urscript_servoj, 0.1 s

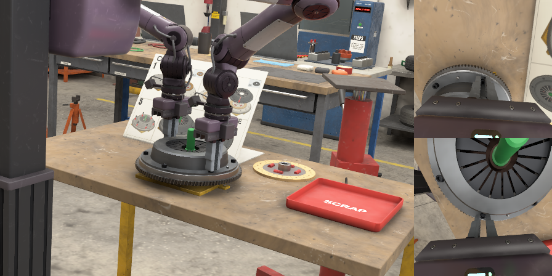R joints 89 48 -125 116 -57 -16 -106, 354 -203 873, 1 0 -100, 99 -17 0, 11. L joints 83 8 -113 77 -66 -3 60, 468 10 873, 0 0 -100, 99 -17 0, 10. Torso joints 823. Base. Camera -870 -909 1296, 83 50 -24, 53 -84 9
servoj([1.5475, 0.8406, -2.1765, 2.0297, -0.9996, -0.2819, -1.8572]) # right
rq_move(229) # right
servoj([1.4408, 0.1430, -1.9643, 1.3515, -1.1440, -0.0449, 1.0524]) # left
rq_move(231) # left
set_torso([0.823])
set_base([0.000, 0.000, 0.0000])

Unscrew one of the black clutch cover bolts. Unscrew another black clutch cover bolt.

servoj([1.5573, 0.8201, -2.1978, 2.0123, -0.9863, -0.2733, -2.1856]) # right
rq_move(194) # right
servoj([1.3863, 0.1649, -1.8936, 1.3403, -1.1827, -0.1002, 1.3438]) # left
rq_move(196) # left
set_base([0.000, 0.000, 0.0002])
